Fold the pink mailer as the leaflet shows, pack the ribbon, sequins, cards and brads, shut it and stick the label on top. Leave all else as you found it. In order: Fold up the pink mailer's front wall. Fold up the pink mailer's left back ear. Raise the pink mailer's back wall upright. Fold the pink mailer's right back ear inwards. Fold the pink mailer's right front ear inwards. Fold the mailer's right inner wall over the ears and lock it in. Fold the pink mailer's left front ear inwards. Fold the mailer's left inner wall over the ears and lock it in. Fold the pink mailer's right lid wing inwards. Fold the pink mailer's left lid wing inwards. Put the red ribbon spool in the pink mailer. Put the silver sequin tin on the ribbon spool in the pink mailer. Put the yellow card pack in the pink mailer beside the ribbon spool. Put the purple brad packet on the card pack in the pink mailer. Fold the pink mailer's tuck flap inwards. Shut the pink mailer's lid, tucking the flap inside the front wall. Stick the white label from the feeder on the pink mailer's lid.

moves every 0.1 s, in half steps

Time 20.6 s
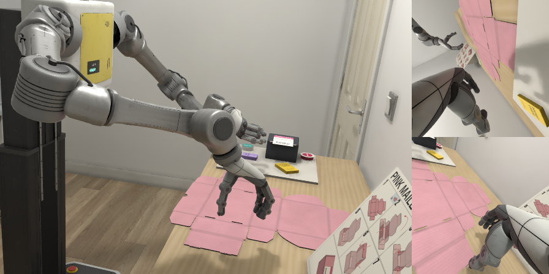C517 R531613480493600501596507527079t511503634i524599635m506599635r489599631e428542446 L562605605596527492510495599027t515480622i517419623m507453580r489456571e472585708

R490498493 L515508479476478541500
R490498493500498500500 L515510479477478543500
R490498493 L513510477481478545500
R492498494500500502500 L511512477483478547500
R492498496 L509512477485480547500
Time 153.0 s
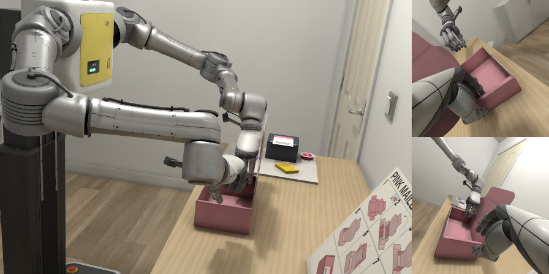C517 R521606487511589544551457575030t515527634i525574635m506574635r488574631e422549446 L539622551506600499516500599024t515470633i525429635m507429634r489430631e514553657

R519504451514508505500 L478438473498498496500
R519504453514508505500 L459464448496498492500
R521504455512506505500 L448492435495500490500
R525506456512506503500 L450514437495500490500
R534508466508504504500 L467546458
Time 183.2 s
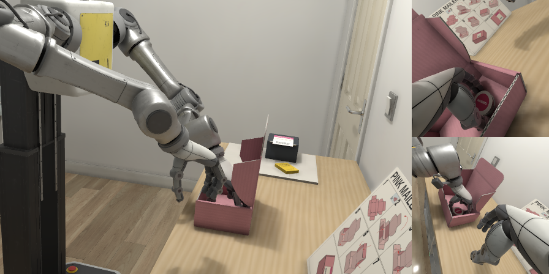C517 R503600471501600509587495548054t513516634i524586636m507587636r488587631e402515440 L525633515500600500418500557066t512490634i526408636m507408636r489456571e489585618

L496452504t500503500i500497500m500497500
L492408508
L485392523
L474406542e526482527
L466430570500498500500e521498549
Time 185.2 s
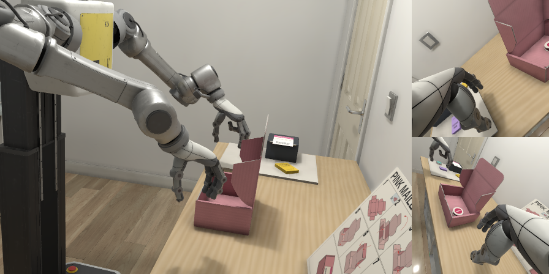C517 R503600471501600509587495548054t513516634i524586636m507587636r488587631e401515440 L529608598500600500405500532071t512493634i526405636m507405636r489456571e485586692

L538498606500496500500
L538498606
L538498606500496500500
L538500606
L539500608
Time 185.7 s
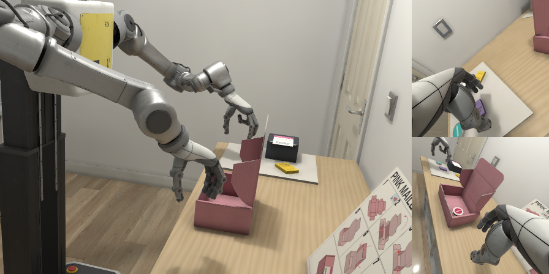C517 R503600471501600509587495548054t513516634i524586636m507587636r488587631e401515440 L541608628500600500404500530071t512493634i526405636m507405636r489456571e475576713

L538500606502496498500e466450562
L538502606e467452554
L538506604500496500500
L536512604500496500500
L534518596
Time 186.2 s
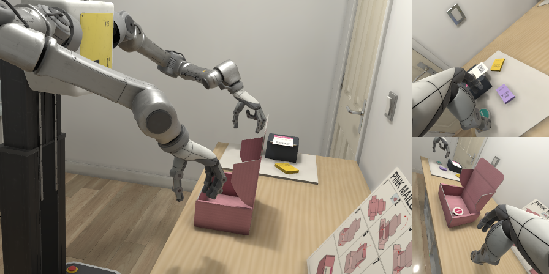C517 R503600471501600509587495548054t513516634i524586636m507587636r488587631e402515440 L550610653500600500404500527071t512493634i526405636m507405636r489456571e466564727

L520514561
L507504524
hold
hold
hold
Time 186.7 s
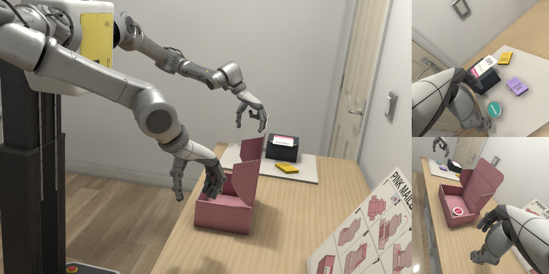C517 R503600471501600509587495548054t513516634i524586636m507587636r488587631e402515440 L555612663500600500404500526071t512493634i526405636m507405636r489456571e463562730

hold
hold
L498500498
hold
hold
hold
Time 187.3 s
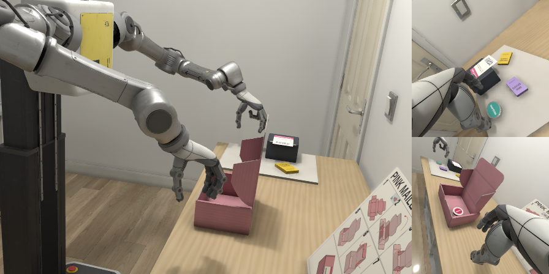C517 R503600471501600509587495548054t513516634i524586636m507587636r488587631e402515440 L555612663500600500404500526071t512493634i526405636m507405636r489456571e464562729

L498528502
L500560506
L500578506
R498498502 L500572504
L498560502
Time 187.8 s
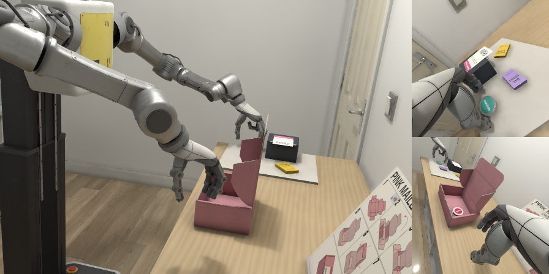C517 R503600471501600509587495548054t513516634i524586636m507587636r488587631e402515440 L555626664500600500404500526071t512493634i526405636m507405636r489456571e461570727

L498542500
L498520500
hold
hold
hold
Lt501496500i500501500m500504500
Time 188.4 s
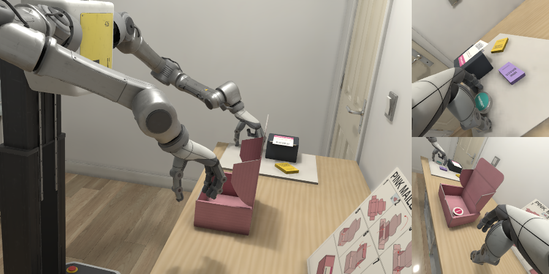C517 R502600471501600509587495548054t513516634i524586636m507587636r488587631e402515440 L555632664500600500404500526071t512493634i526405636m507405636r489456571e460573725

Lt501493500i500504499m500507499
Lt502490500i500508499m500510499
Lt502490500i500510500m500510500
Lt502490500i500510500m500510500
Lt501491500i500510500m500510500
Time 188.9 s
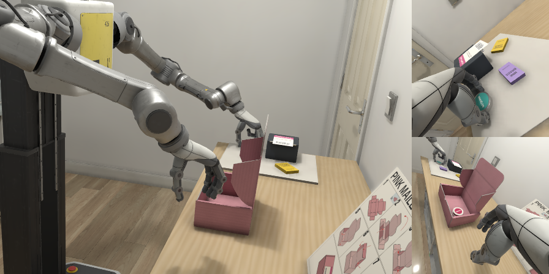C517 R503600471501600509587495548054t513516634i524586636m507587636r488587631e402515440 L555632664500600500404500526046t514480634i526417635m507419635r489456571e460573725

Lt500503500i500510500m500499500
Lt500500499i499500500m500501500
Lt501493499i499500500m500503499r500500499
L498500502t501486498i499501499m500505498r500500497
Lt501487498i500504499m500505498
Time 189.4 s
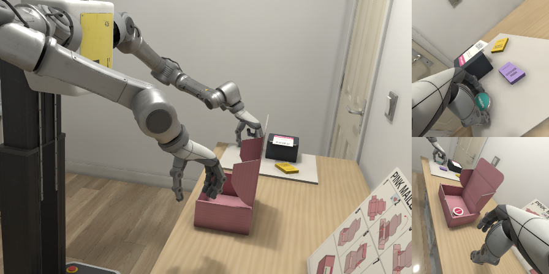C517 R503600471501600509587495548054t513516634i524586636m507587636r488587631e402515440 L555632664500600500404500526043t514479634i526420635m507420635r489456569e460573725

Lt501488498i500505499m500507498r500500497
Lt501489499r500500497
Lt501489499r500500497
Lt501489499r500500497
L498474500t501488498r500499497
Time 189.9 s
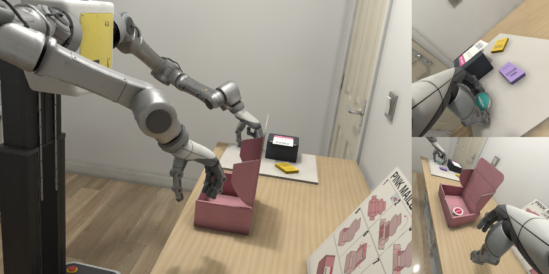C517 R502600471501600509587495548054t513516634i524586636m507587636r488587631e402515440 L555632664500600500404500526043t514479634i526420635m507420635r489456565e460573725

L498432500t501488498r500499497
L498398494t501488498r500499497e521444521
L491390483t501489498i499505499e525440519
L482408459t501489498r500499498
L472444428t501489498
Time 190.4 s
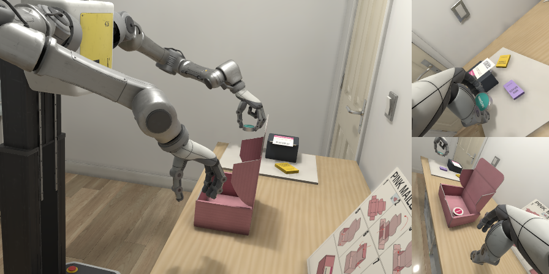C517 R502600471501600509587495548054t513516634i524586636m507587636r488587631e402515440 L553609658501600500404500526043t514479634i526420635m507420635r489454561e465562729

L462476404500502500500t501488498r500499499
L460492396500504500500t501488498m500506499
L458498396t501488498
L456502396498504502500t501488498
L456502394498504502500t501488498
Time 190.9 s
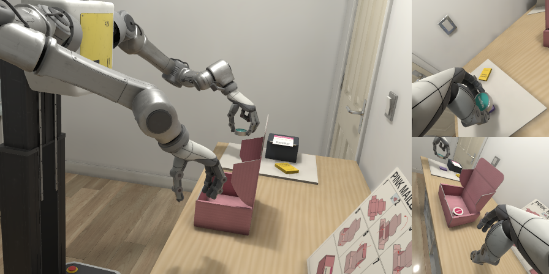C517 R503600471501600509587495548054t513516634i524586636m507587636r488587631e402515440 L543607634500600500404500528043t514479634i526420635m507420635r489454560e473573716

L458500394500504500500t501488498
L458500394500504500500t501488498
L458500396t501488498e541536417
L458500398500504502500t501488498e539530414
L458500396500504500500t501488498e535530408
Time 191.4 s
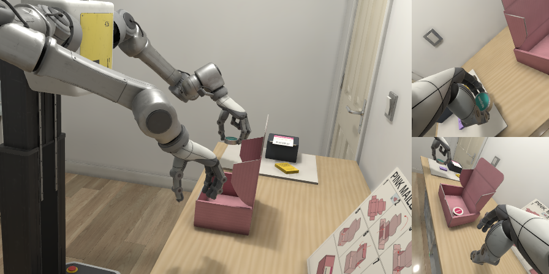C517 R503600471501600509587495548054t513516634i524586636m507587636r488587631e402515440 L532608603500600501405500532043t514479634i526420635m507420635r489454560e484584695

L458500396498504500500t501488498e530530404
L458500396498504500500t501488498e526526400
L458500398500504500500t501488498e524522398
L458500398500506500500t501488498e520516399
L458502398498508500500t501488498e516510401
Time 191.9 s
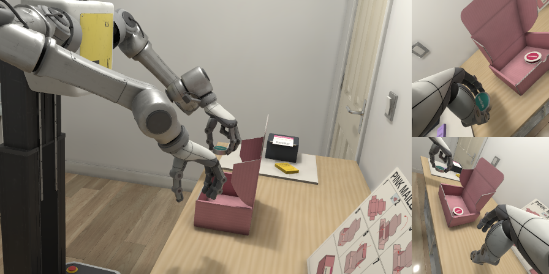C517 R502600471501600509587495548054t513516634i524586636m507587636r488587631e401515440 L521608575500600500406500535043t514479634i526420635m507420635r489454560e490590670

L460500396498510500500t501488498e512504403
L468498396498512500500t501488498e512496405
L478498393498516500500t501488498
L492498392498518500500t501488498
L504498392500520500500t501488498
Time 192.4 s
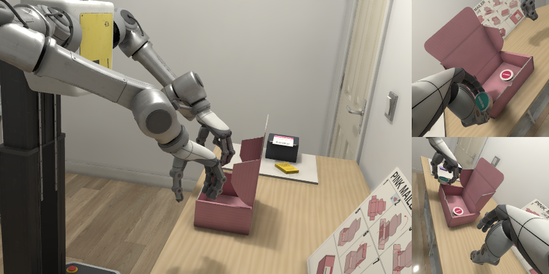C517 R502600471501600509587495548054t513516634i524586636m507587636r488587631e402515440 L515609547500600501412500547043t514479634i526420635m507420635r489454560e493589645

L514498393498520500500t501488498
L522502393498518500500t501488498e513464419
L528514398498512498500t501488498e507464421
L536528406496508498500t501488498e499470422
L536552426t500488498
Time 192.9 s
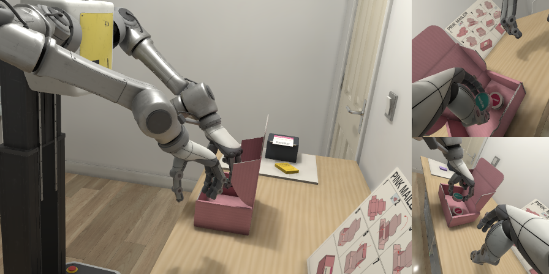C517 R502600471501600509587495548054t513516634i524586636m507587636r488587631e402515440 L522613519500600501418499557043t514479634i526420635m507420635r489454560e495581623

L529578454t500488498
L517578481t500488498
L508552498498500498500t500488498
L502526504t500488498
L500518504t500488498
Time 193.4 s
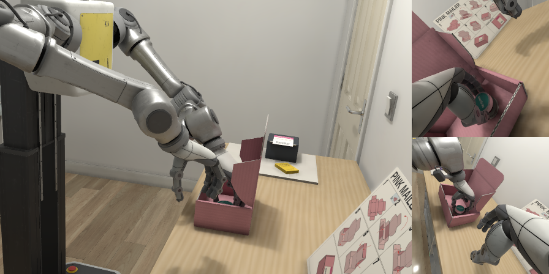C517 R502600471501600509587495548054t513516634i524586636m507587636r488587631e401515440 L525627515500600501418500558043t514479634i526420635m507420635r489454560e491583618

L500514504t500488498
Lt500488498
Lt500488498
L498498504t500488498
Lt500488498
Lt500488498
Lt500488498
L500498504t500488498
Lt500488498
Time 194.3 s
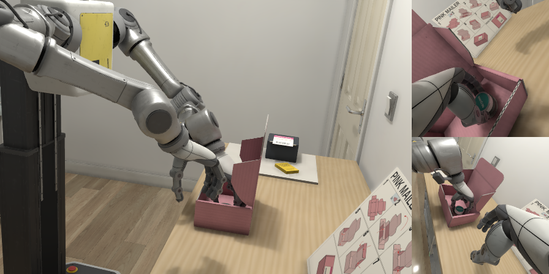C517 R502600471501600509587495548054t513516634i524586636m507587636r488587631e401515440 L525629515500600500418500558043t514479634i526420635m507420635r489454560e490584618

Lt500488498
L498498504t500488498
Lt500488498
Lt500491499i500503500m499505499
Lt500497500i500501500m500502500
Lt500501500i500499500m501500500
Lm500499500
